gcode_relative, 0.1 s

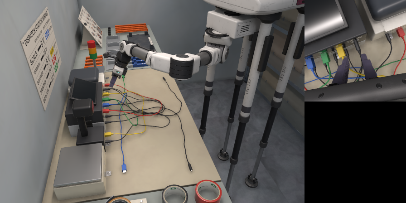R 725 -248 976, 40 -21 -89, -47 -88 0, 30. Base. Camera 1073 865 1649, -38 -72 -57, -88 48 -2

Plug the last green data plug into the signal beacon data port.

G91 G1 X-12.7 Y-13.2 Z-2.1 A0.1 B-0.1 C-4.3 S29.6
